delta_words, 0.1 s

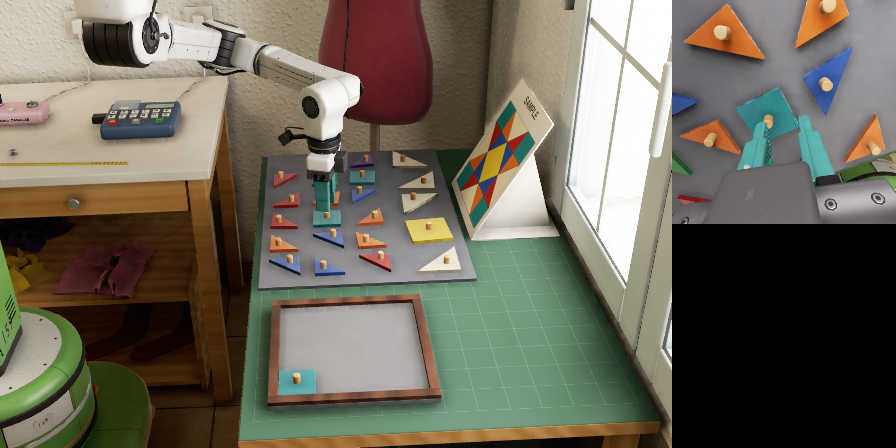R -45 850 1539, -1 100 0, -25 0 -97, 30. Base. Camera 1652, -1 51 86, 100 3 0

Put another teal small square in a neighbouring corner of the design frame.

R right 2 down 3 away 19 tipaway 0 B500500500
